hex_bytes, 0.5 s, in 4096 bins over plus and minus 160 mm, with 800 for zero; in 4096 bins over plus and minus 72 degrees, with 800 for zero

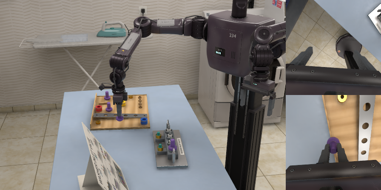R -139 905 1757, 0 100 0, 5 0 100, 19. L 431 664 1317, 0 100 0, -67 0 74, 110. Base. Camera 1861, -1 42 91, 100 2 0

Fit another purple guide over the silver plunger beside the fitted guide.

39F46B686800800800E8A8037F4804800800800000800800800
